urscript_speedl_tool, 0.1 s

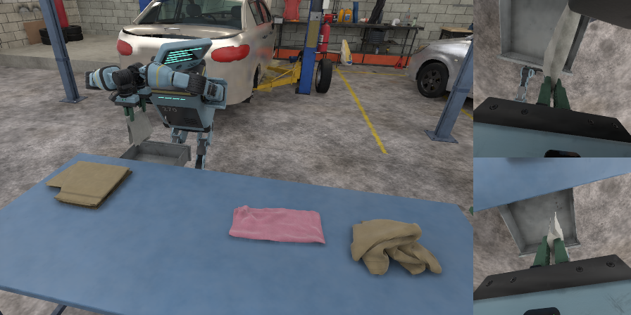R -522 579 1338, 0 100 1, -98 0 20, 10. L -495 578 1464, 1 100 1, -98 1 19, 7. Base. Camera 1588, 1 51 86, 100 -2 0

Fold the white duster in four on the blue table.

speedl(in_tool([0.000, 0.000, 0.000, 0.00, 0.00, 0.00]), a=5) # right
rq_move(241) # right
speedl(in_tool([0.000, 0.000, 0.000, 0.00, 0.00, 0.00]), a=5) # left
rq_move(241) # left
set_base([0.000, 0.004, 0.00])
